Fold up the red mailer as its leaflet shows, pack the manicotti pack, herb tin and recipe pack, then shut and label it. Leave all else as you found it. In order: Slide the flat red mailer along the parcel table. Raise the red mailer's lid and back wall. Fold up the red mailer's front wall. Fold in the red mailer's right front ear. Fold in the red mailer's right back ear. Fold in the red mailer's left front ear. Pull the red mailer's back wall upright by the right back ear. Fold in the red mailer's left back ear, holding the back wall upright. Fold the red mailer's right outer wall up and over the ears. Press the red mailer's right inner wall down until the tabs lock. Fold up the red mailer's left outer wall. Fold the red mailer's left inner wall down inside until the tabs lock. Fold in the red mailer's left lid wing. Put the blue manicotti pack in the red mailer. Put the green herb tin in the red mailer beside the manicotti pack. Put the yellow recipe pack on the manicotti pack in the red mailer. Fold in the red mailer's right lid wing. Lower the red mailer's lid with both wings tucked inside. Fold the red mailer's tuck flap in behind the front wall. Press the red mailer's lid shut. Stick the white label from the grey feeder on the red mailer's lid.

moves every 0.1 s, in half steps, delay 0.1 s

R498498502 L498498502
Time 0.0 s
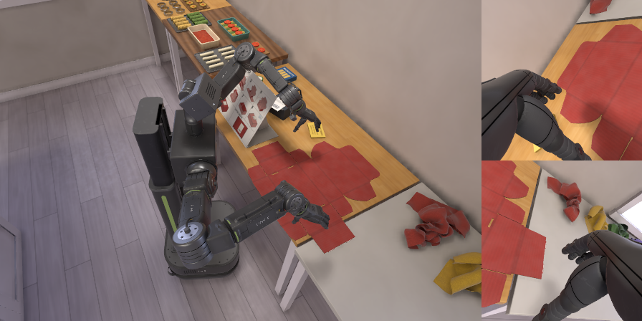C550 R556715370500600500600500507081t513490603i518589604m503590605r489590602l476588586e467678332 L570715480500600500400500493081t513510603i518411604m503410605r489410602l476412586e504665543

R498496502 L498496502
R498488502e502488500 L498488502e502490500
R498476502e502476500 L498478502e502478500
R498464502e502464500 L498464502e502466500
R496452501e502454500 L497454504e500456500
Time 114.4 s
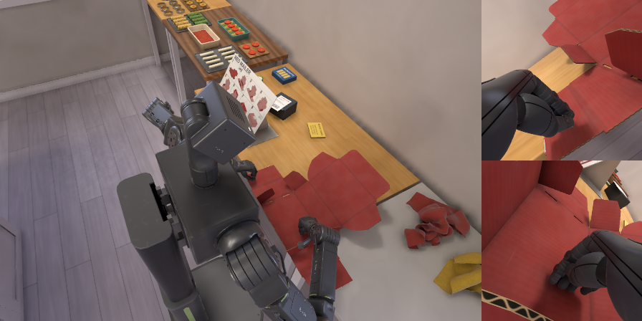C550 R558758382499600505475495597000t511561593i517535602m503537600r489542602l477543591e546715287 L517752443536593489410531468000t513465604i518457606m504459605r489458602l476456592e421681467

R486512508t504502498i500491496m500501501 L624484543471518505500
R496516499t503495502i501496498m500503502 L627484539473518503500
R498514498t502488506i502501501m500506504 L627486537477516502500
Rt500480509i502507503m499509505 L630490533479516502500
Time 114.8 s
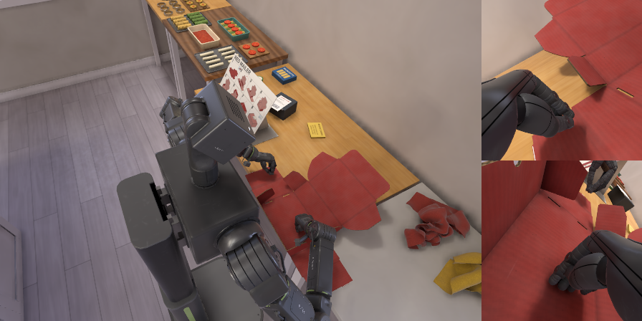C550 R556760384499600506474494596000t512558593i518533601m504536600r489542602l477543591e546716289 L538749450531590470406523473000t513465604i518457606m504459605r489458602l476456592e437683473

R497514495t499480508i502510504 L614492520482520501500
R499514496t498480508i502510504 L578494498482524499500
Ri503509504 L539496476482528497500
Rt497482509 L506500465486532498500
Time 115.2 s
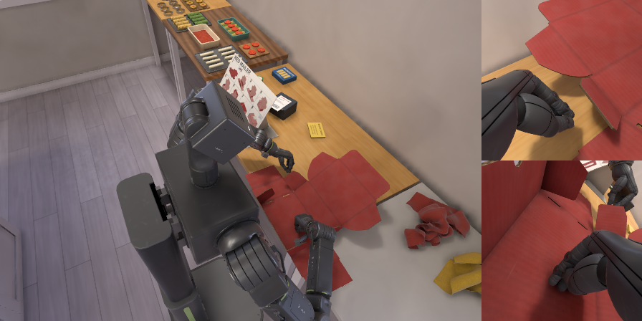C550 R556760384499600506474494596000t513555592i517533602m504534599r489542602l477543591e546716288 L553749450526585455404521484000t513465604i518457606m504459605r489458602l476456592e461674479

Rt496483510i504509504 L491500460488538498500e585436501
L481500456492542499500
Rt496483511i505508503 L476500455498546498500
Rt495483510m498511505 L473500457505544493500e529488495
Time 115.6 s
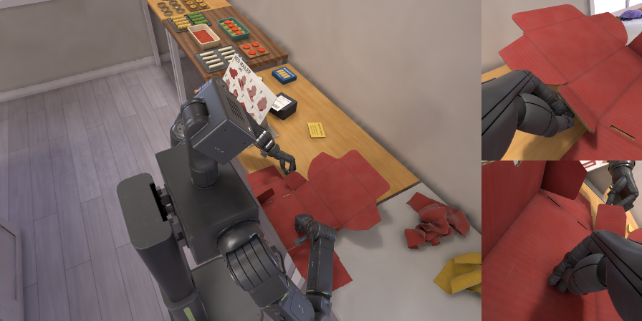C550 R556760384499600506474494596000t512556593i518534602m504534600r489542602l477543591e546716288 L551749442516582446403523506000t513465604i518457606m504459605r489458602l476456592e474664479

Rt495483510i505508503 L476500455512542488500e511498498
L483498446518532481500e484522501
Ri505509504 L495496438523522472500e465538502
Rt495484506 L510498435526512466500
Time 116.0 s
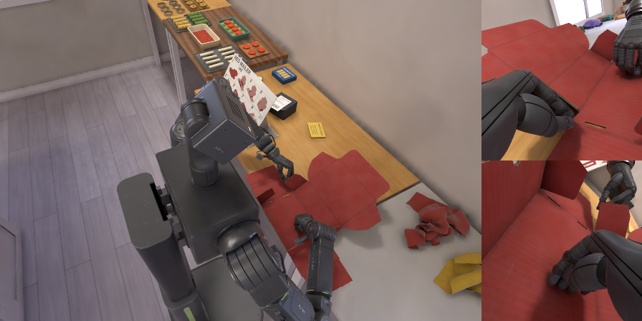C550 R556760384499600506474494596000t512554597i518534601m503538601r489542602l477543591e546716289 L548749434514586451409531528000t513465604i518458606m504459605r489458602l476456592e472667479

L521502437527506462500
Ri506510504 L531510442523502461500
L536518447522500459500
Rt494484507m498508503 L540528456520498457500
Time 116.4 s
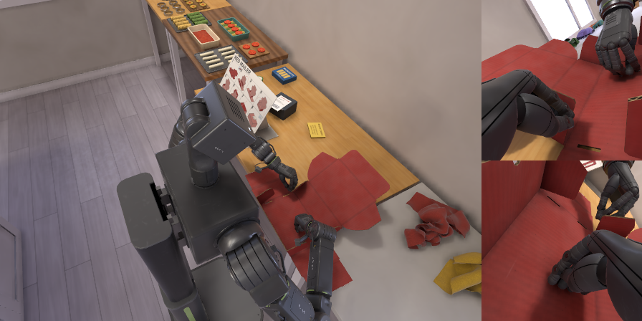C550 R556760384499600506474494596000t512553596i518534601m503538601r489542602l477543591e546716289 L553750424533587463419546537000t513465605i518458605m504459605r489458602l476456592e466682476

L539536464520498459500
Ri506509504 L526530478513496470500
Rm499506503 L514518490t500496499
hold
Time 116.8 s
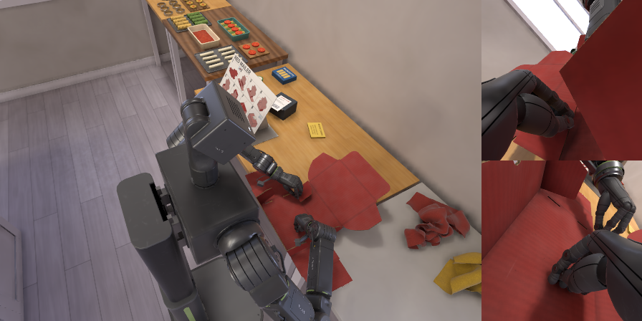C550 R556760384499600506474494596000t511550598i519534601m503540601r489542602l477543591e546716289 L559755420549582471429557541000t513465605i518458606m504459605r490459602l476456592e462697469

hold
Lt500497499i500502499
hold
Ri506509503 Lt500497498
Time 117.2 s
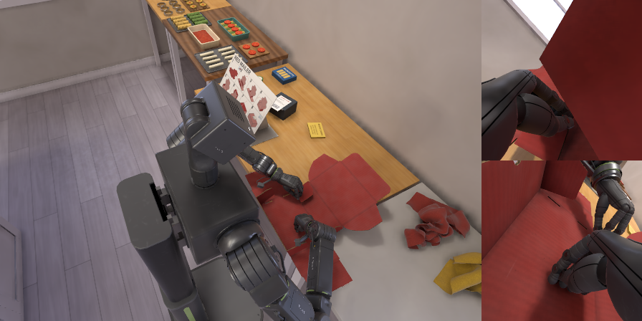C550 R556760384499600506474494596000t511549599i519534601m503540601r489542602l477543591e546716289 L559755420550582472429557541000t512465605i518457605m504459605r489459602l476456592e462698468

Rt494488505 L498498500500502502500t501496499i499503499
L490484508495504515500t501496499
L482466523490508533500r500499500
L474458544487510549500
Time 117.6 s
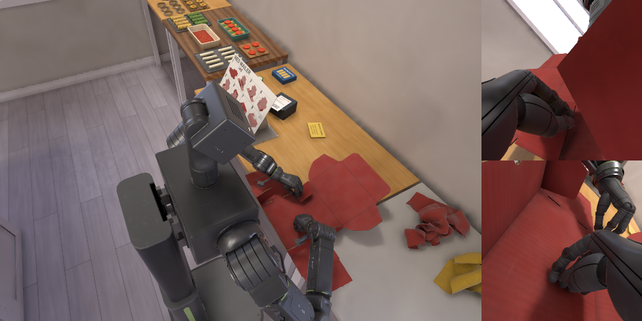C550 R556760384499600506474494596000t512548600i519536601m503540601r489542602l477543591e546716288 L558753421543585468426553541000t513465605i518457606m504459605r489459602l476456592e464691472

Rt497502498i503501501m500502501 L470460564486512554500r500499500
Rt500516489i499493497m500498500 L470468588494514554500t500501500i500498501m500495501r500494501l499495501
Rt502523481i500490495m500496498 L472472599505518550500t500513500i500486501m499482502r499484501l499487501e587346501
Rt503521483i500488494m501496498 L478460575520526536500t500521500i500480501m500474502r500481500l500478500e565366489
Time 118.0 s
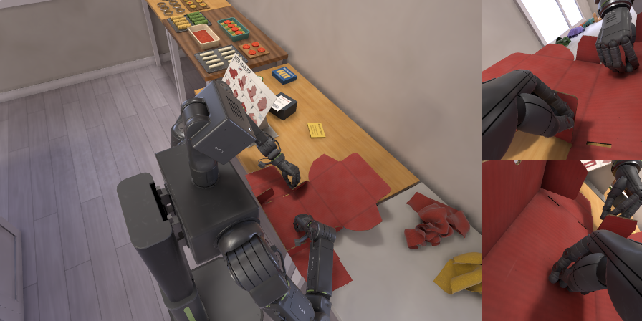C550 R556760384499600506474494596000t510553597i516535600m502539601r489542601l477543591e546716288 L552747433514591462417532545001t513468605i518454606m503454606r489452603l475451593e479663478

Rt505519485i502488494m501496499 L485444536531534522500t500520500i500481500m500482500r500481499e545392486
Rt506518486i501489495 L492428501537542507500i500487499m500489499e525404486
L496424479539544499500l501494499e515418486
Rt506519486 L501434470538544493500i500497499m500498499e517430483
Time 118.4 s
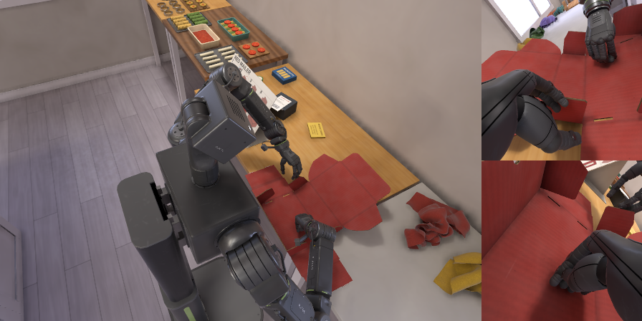C550 R556760384499600506474494596000t510553597i516533601m503539601r489542601l477543591e546716289 L549737437500598479427514567040t512487605i518435606m503434606r489434602l476433592e484646476

Rt505517488i501490494m501497499 L508448467536544490500t500501500l501498500e526442478
Rt504511495i502493496m501500501 L515468464535544486500e537456474
Rt502504500i502499498m500502502 L519484463531544483500e541468473
Rt501496504i504502500m500504503 L515494470522532488500e532480479
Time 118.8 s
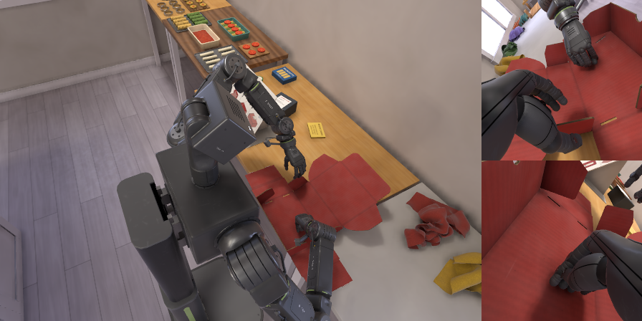C550 R556760384499600506474494596000t510553598i517534601m503538601r489542601l477543591e546716289 L552730432505600500448503585042t512488605i518434605m503434605r489433602l477431592e489637472

Rt499487506i504506501m500506503 Le518492489
Ri502506502
hold
Rt499502500i500498500m500502502
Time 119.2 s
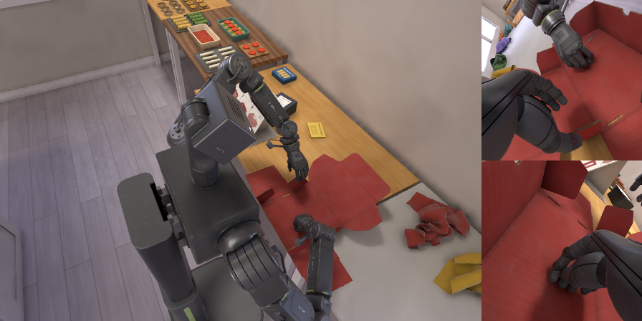C550 R556760384499600506474494596000t512551600i519537600m503539601r489542601l477543591e545716288 L553730431507600504454500589042t512488605i518434605m503434605r489433602l477431592e491636471

Rt502515490i499491496m500499500 L498502500
Rt504523481i498487494m500496498 L500516498
Rt502511491i499492497m500499500 L504536499e507538505
Ri501492497 L506552499
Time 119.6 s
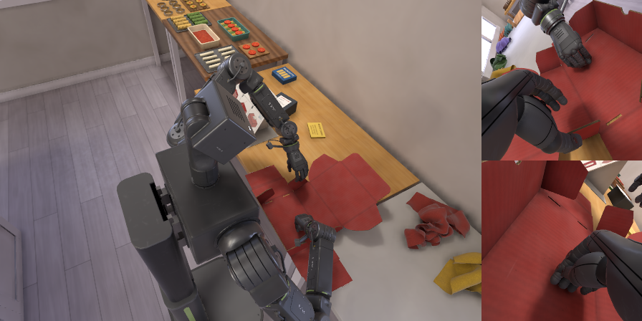C550 R556760384499600506474494596000t510555597i516535600m503537600r489541601l477543591e545716288 L553733431507600504454500589042t512488605i518434605m503434605r489433602l477431592e492638471

Rt507518485i500487493m501498500 L506558501
Ri500488494 L506556499
L506554499t500497500i500502500m500502500r500502500l500501500
L505538497t500495500i500505500m500505500r500505500l500504500
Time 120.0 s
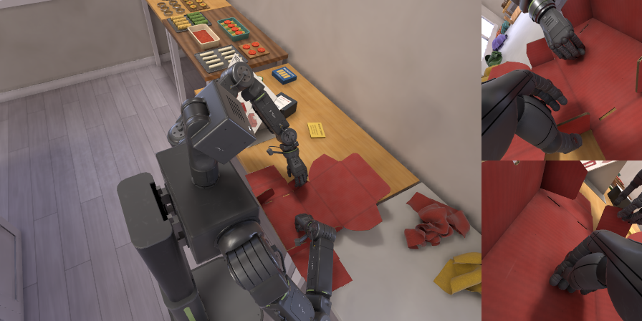C550 R556760384499600506474494596000t511555597i517534601m504537600r489541601l477543591e546716289 L554743431507600504454500589041t512487605i518434605m503434605r489434602l477431592e494647471

Rt504513492i500491495m500500501 Lt500495500i500505500
Rt502506498i501494497m500503502 L500506498t500495500i500505500m500505500r500505500l500504500
Rt501499503i502499498m499505503 Lt500495500i500505500m500505500r500505500l500504500
Rt501491506i503503500m499508504 Lt500496500i500505500m500505500r500505500l500504500
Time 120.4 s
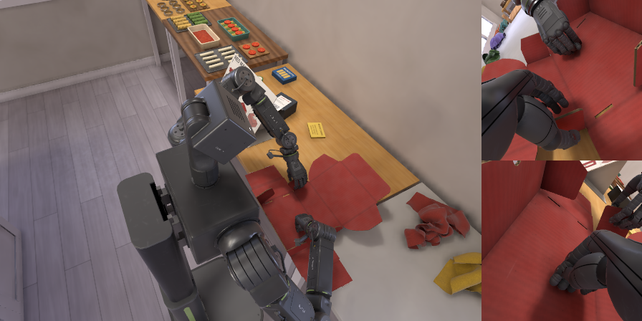C550 R556760384499600506474494596000t510554598i516534601m504536600r489542602l477543591e546716288 L555745431507600504454500589029t513482605i518440605m503440605r489440602l477436592e495649471

Rt500487506i504505500m499509504 Lt500495500i500505500m500505500r500505500l500504500
Rt498485505i502506502m499508504 Lt500495500i500505500m500505500r500505500l500504500
Rt499490504i501503502m499506503 L498498498t500495500i500505500m500505500r500505500l500505500
Rt501506496i499495499m500501501 Lt500495500i500506500m500505500r500505500l500505500
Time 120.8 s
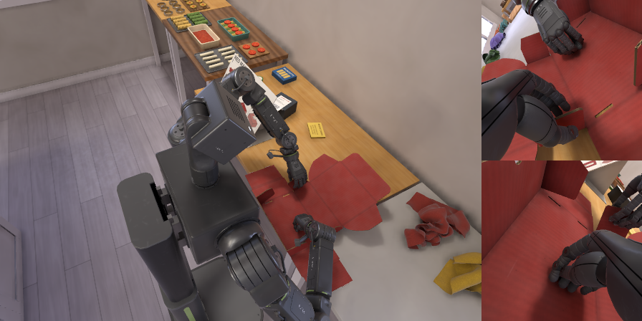C550 R556760384499600506474494596000t512552600i519537600m503539601r489542601l477543591e545716288 L555745431507600504454500589017t513476605i518446605m503446605r489446602l477441592e495649471

Rt503518487i498489496m500498500 Lt500495500i500506500m500505500r500505500l500505500
Rt503514490i498493498m500499500 Lt500495500i500506500m500505500r500505500l500505500
Rt502505496i498496499m500500501 Lt500495500i500506500m500505500r500505500l500505500
Rt506515487i499487493m501496499 Lt500495500i500506500m500505500r500505500l500506500
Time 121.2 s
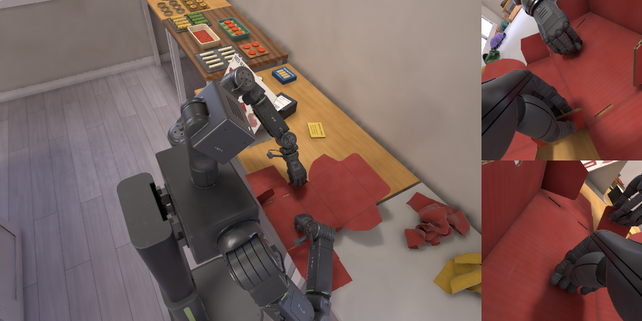C550 R556760384499600506474494596000t510557596i517535601m503538601r489541601l477543591e545716288 L554745431507600504454500589005t513470605i518453606m503452605r489452602l477448592e495649471

Ri499486493 Lt500494500i500505500m500505500r500505500l500506500
Rt506515487i498488495 Lt500498499i500503499m500501499r500506500l500506500
Rt506513489i498488494 Lt501484493i499508496m500503497r501503499l500508500
Rt504507494i499492496m500501501 Lt504469483i498515492m501507495r501505498
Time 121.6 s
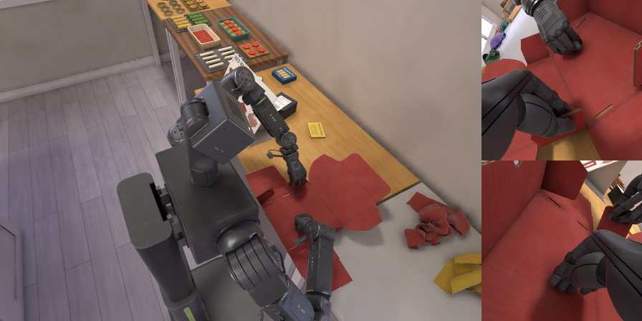C550 R556760384499600506474494596000t511558594i517533602m504535600r489542602l477543591e546716288 L554745431507600504454500589000t512469605i518458605m503455605r489455603l476455592e495649471

Rt502488506i501504502m499507504 Lt507460474i498520489m501510495r502508497l501505499
Rt502496501i501499500m499505503 L500500500500500500500r501507497
Rt501490505i501504502m499508504 Ll502505498
Rt500482507i502509503m498510505 Lr501507496
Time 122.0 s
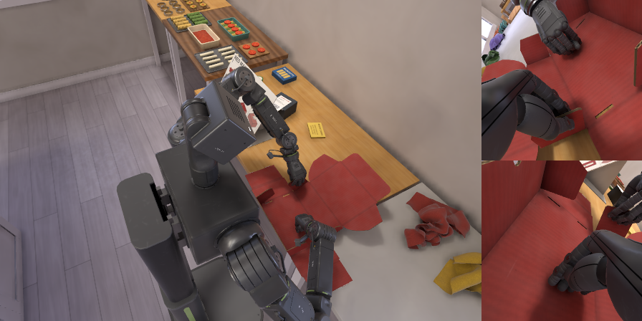C550 R557759384499600506474494596000t511556594i518533602m504534599r489542602l477543591e546716288 L555745431508600504455500589000t513467604i518458605m505457604r489456603l476457593e495649471

Rm498511505
Rt499482507i502509503
Rt499483507
Rt498483507i503510504m497513506
Rt498482507
hold
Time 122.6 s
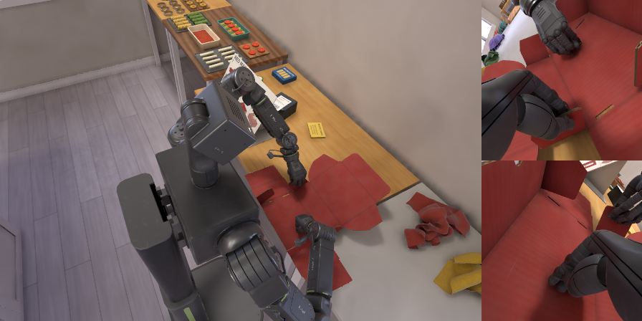C550 R556760384499600506474494596000t512553592i518534602m505532597r489542602l477543591e546716288 L555745431507600504455500589000t513467604i517458605m505457604r489456602l476457593e495649471

Rt497483508i504510504m496514507 Ll503505498
Rt497483509
Rt496484510i505510504
Le491512506
Rt495483510i506510504 Le475528516
Ri506510503 Le468542521
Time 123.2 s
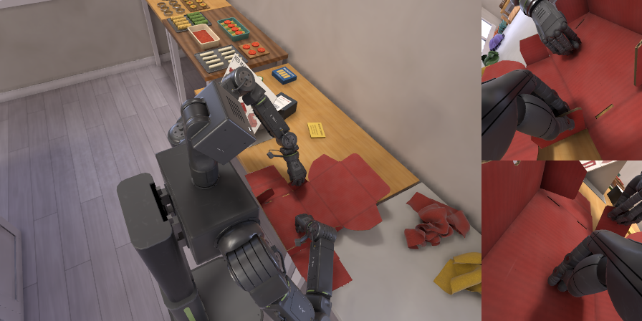C550 R556759384499600506474494596000t511553594i518534602m503536599r489542602l477543591e546716288 L555745431507600504455500589000t513467604i517458605m505457604r489456602l476457592e494651472

Rt496485508i506510503e496504499 L498500500e462550520
Li498518490m499508496l503504498e458556519
Rt496486506 Le459564515
Ri505511503 Le455570512
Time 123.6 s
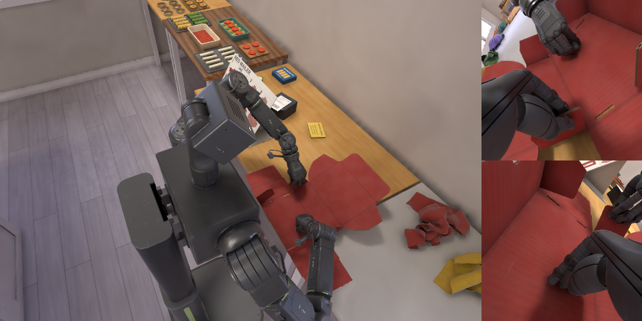C550 R557759384499600506474494596000t510551597i519534602m502539601r489542602l477543591e546716288 L555745430507600504455499590000t513467604i518458605m503457604r489456602l477457592e487660475

Lm502506496e458572507
Le457576502
Rt497486505 Le458580497
L500500502e463582489
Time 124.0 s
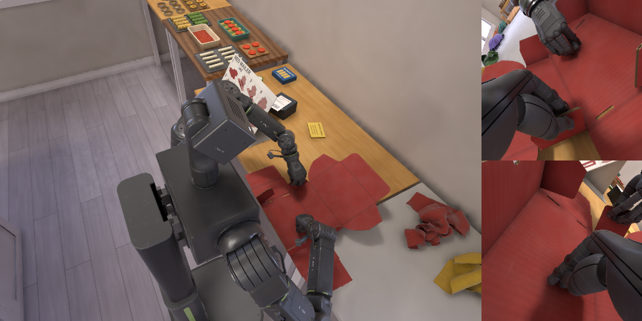C550 R557759384499600506474494596000t510550597i518534602m502540601r489542602l477543591e546716288 L555745430507600504455499589000t513467604i518458605m503457604r489456602l477457592e480673476

Ri505511504 Le464582483
Le467582478
Rt496486506i505511503 Le471584470
Ri505511503 Le474584465
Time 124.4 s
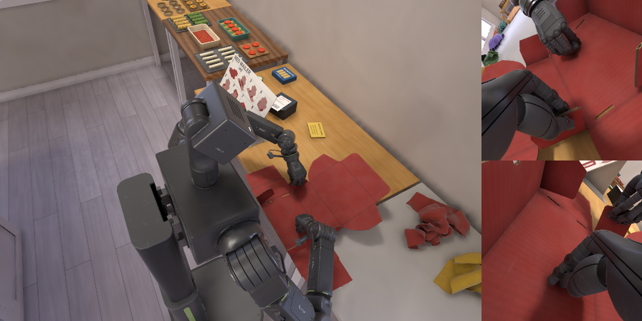C550 R556759384499600506474494596000t511550596i518534602m502541601r489542602l477543591e546716288 L555745431507600504455499589000t513467604i518458605m504457604r489456602l477457592e474687472

Rt496486507i506511503 Le477584457
Rt496487507i506510502 Le483586448
Rt496487507m499505502 L502498500m500507497r502508496l502504498e487588439
Rt496487507 L500500500500498498500e490584433
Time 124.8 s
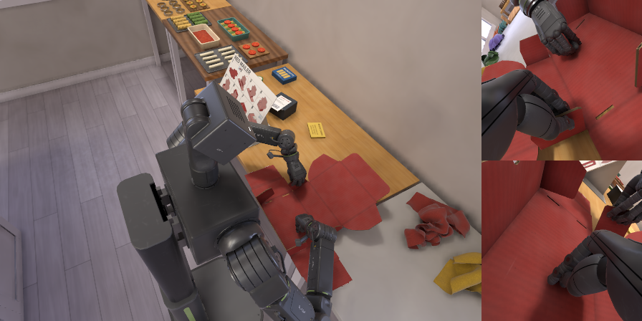C550 R556759384499600506474494596000t511549598i519534602m502541602r489542602l477543591e546716289 L555745431507600504455500589000t513467604i518458605m504457604r489456602l477457592e471702464

L492502490503492496500e480558452
L483508479505482493500e466534474
Rt497495502i503506503m500503502 L477512471506476491500
Rt500510494i501498500m500498500 L475518467506474491500i498517491r501507496
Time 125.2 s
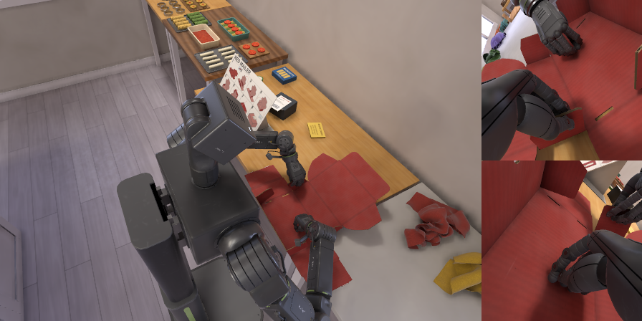C550 R556760384499600506474494596000t511547600i519536601m502542602r489543602l477543591e546716289 L553746429510599506451499587000t512468604i518459605m503457604r490456602l477456592e466710458

Rt503522483i500491496m501494498 L475522467504474491500
Rt504523481i499490495 L477528468504472491500t508462475i498516491m501506497l500505498
Rt504517486i499489495m501494498 L479532468505472493500
Rt506513490i501488494 L483536469505472493500t509462475r501506497l498505498
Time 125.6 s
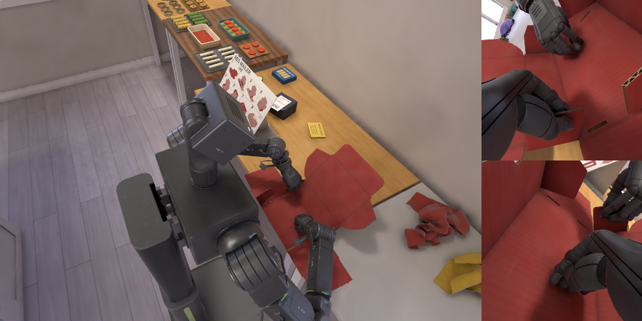C550 R556760384499600506474494596000t509557594i516534600m502540601r489542602l477543591e546716289 L550748424515598512438499579000t511467604i518458605m503457604r489456601l478455592e459713455

L487538471505472493500
R499508496l500501501 L490538474503472492500t509464476i498519490m500507497l498504499
R499468494t504500501i501499500m501505503r499508503l498508502 L493538481503478494500
R498420489500504500500t499465512i502529508m499525506r498529504l496525502e521478483 L496536487
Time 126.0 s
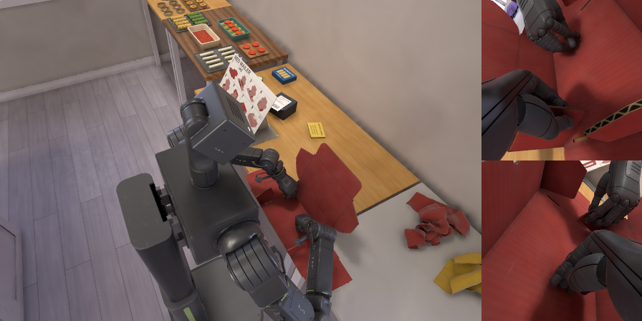C550 R556760384499600506474494596000t510556594i516534601m502540602r489542602l476544592e546716288 L548754419517597519427499568000t513465603i518456606m503456604r489457601l477457591e454718449

R507386475504522499500t496439510i503548505m499542505r500544501l498537497 L497526493t507466477i498523487m501508496r501504498
R516384458508540499500t499441509i503546502m500541503r500538498l501531495 L496518497
R524406443512556500500t502455499i500530497m502528498r502522496e466488429 Lt505465477i498524487m502509495r501501500l501501500
R529426438516562501500t504480496i499515496m502514497r501509497l502510495e425516440
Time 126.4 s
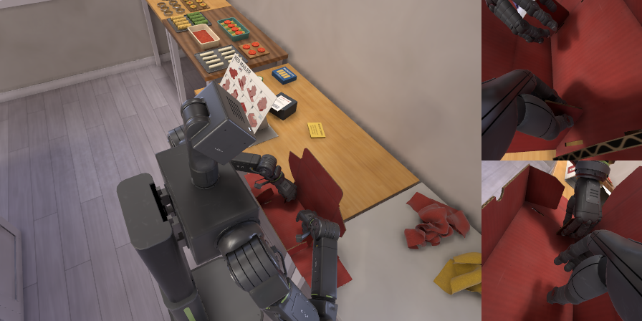C550 R558742379500600509488492599064t508503606i520579607m501580608r488585604l474580590e546712280 L548756419518596521424500565000t513465603i517455606m502457604r490458600l476459591e453719447

R530448434516566499500l501506496e377548462
R527464428517566497500e340564484
R521486416516568493500i499502499l501502499e317556490
R516506409516568491500t501500500e306536492
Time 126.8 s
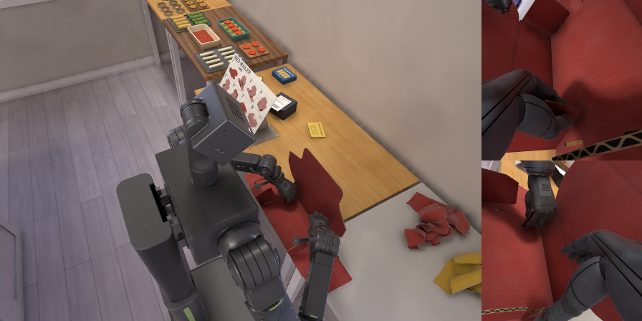C550 R563733368505598519525481595081t511490603i519589604m503590605r489590602l476587586e523720275 L548756419518596520424500565000t513465603i517455606m504456604r490457601l476459591e453719447

R513520405514568488500e298518505
R511526402514568488500i499502499e292504530
R507528402515568486500e293492558
R505532401515568486500e300478582
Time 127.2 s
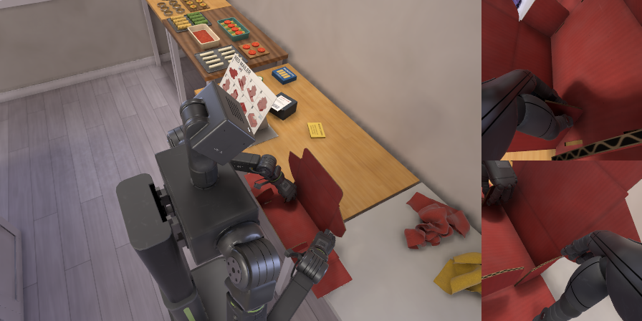C550 R566735352519595524558469575081t512490603i518586605m503590605r489590602l477588586e488722278 L548756419518596520424500565000t513465603i517455606m504456604r490457601l476459591e453719447

R490540399518562481500e309452582
R474550396523556474500e331424545
R451562400528542466500e374396467
R434568405531532461500
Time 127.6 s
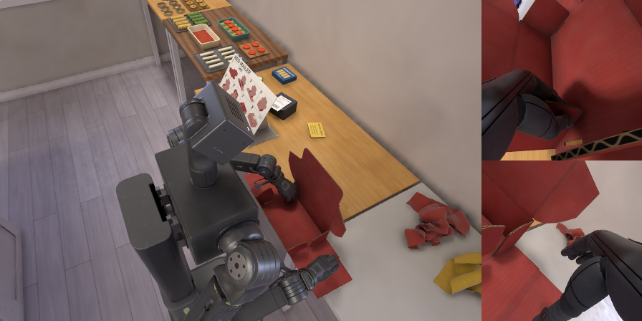C550 R564742336539588526575453546081t512490603i517586605m503590605r489590602l477588586e459711285 L548756419518596520424500565000t513465603i517455606m504456604r490457601l476459592e453719447

R423584419533520461500
R416604434535510466500e620432318
R417618465537494472500e661488372
R424626495536480480500e667538440
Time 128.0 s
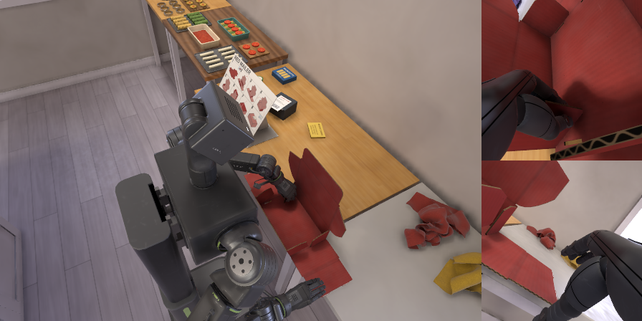C550 R552756324560570538566429526081t512490603i517586605m503590605r489590602l477588586e473698256 L547756419518596521424500565000t513465603i517455606m504456604r490457601l476458592e453719447

R446600509527478486500e628550486
R470560509515484495500
hold
hold
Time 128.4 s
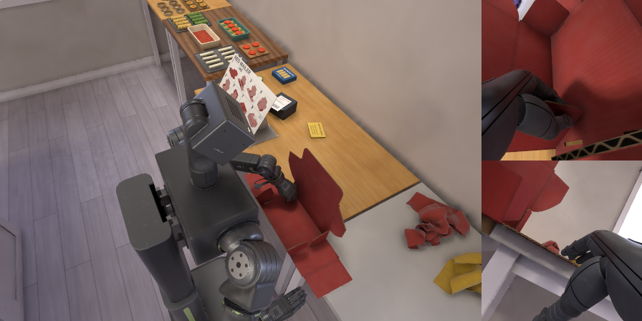C550 R543770325561558554557421520081t512490603i517586605m503590605r489590602l477588586e489705255 L548756419518596520424500565000t513465603i518455606m504456604r490457601l476459592e453719447

hold
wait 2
R502500500
R504502501
hold
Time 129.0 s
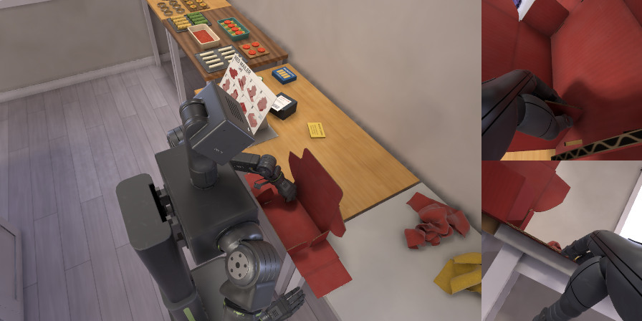C550 R543771325560558555558421520081t512490603i517586605m503590605r489590602l477588586e489705255 L548756419518596521424500565000t513465603i518455606m504456604r490457601l476459592e453719447

hold
hold
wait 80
R515516507500498500500e519514505
R530530513e540526513
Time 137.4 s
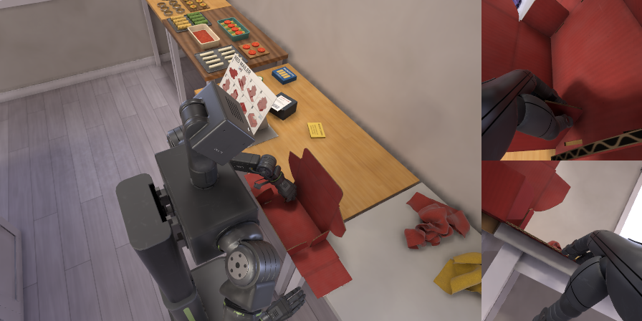C550 R543771325560558555558421520081t512490603i517588605m503590605r489590602l477588586e490706255 L548756419518596521424500565000t513465603i518455606m504456604r490457601l476459592e453719447

R545536520498496500500e556532518
R553530524e556528518
R556518526
R554502526500498502500
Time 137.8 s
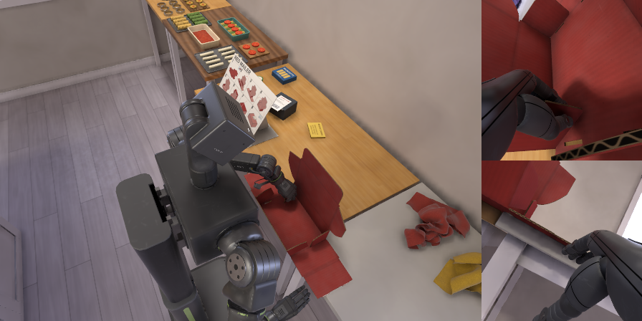C550 R551777328559558556557421522081t512490603i517588605m503590605r489590602l477588586e499711258 L548756419518596521424500565000t513465603i518455606m504456604r490457601l476459592e453719447

R537474519502496502500
R519450509503494505500
R506434503503492507500
R502428502505492509500
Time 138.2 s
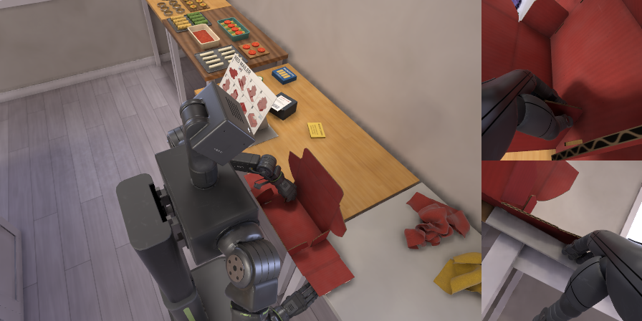C550 R557772331557559558558422522081t512490603i517588605m503589605r489590602l477588586e503708255 L548756419518596520424500565000t513465603i518455606m504456604r490457601l476459592e453719447

R498428512506492509500
R494430521509494508500 L498514498
R489434528509494508500m501501500e498472479 L498508500
R488438532509496508500 L500498502498498502500
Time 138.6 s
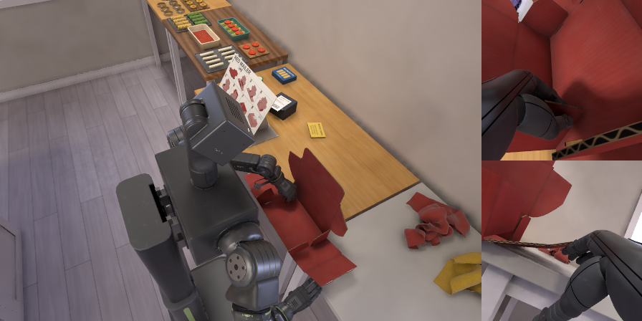C550 R556760333551559562561424522081t512490603i517587605m503589605r489590602l477588586e504701249 L548756419518596521424500565000t513465603i518455606m504456604r490457601l476459592e453719448

R483448536507498507500i501502499 L502488502
R481460539507502505500i501503499 L502482502
R478468541505504505500m499500500 L502484502500498500500
R478472541505506505500
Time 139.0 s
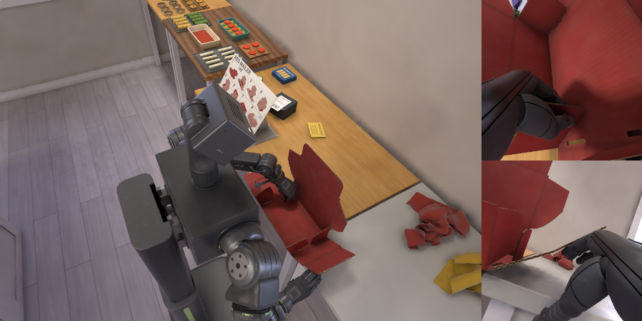C550 R553751339548559565565426519081t512490603i517587605m504590605r489590602l477588586e501700249 L548754419517597520423500564000t513464603i518455606m504456604r490457601l477459591e454719448

R478472541505506505500i501503499 L500496498
R479474539503504505500
R485482528
Ri502500500
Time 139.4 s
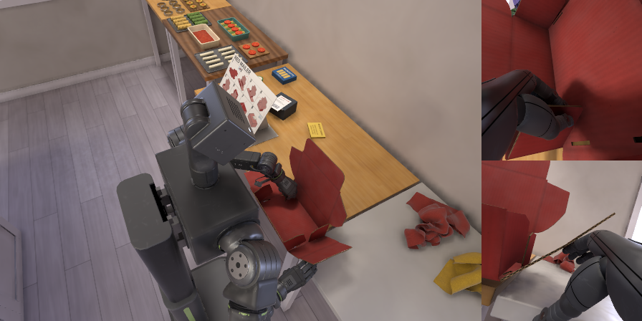C550 R550746346549559565568428515081t512490603i517591604m503590605r489590602l477588586e495703251 L548753419516597520423500564000t514464603i518455606m504456605r490457601l477460591e454719448

R497498504500500500500
hold
hold
hold
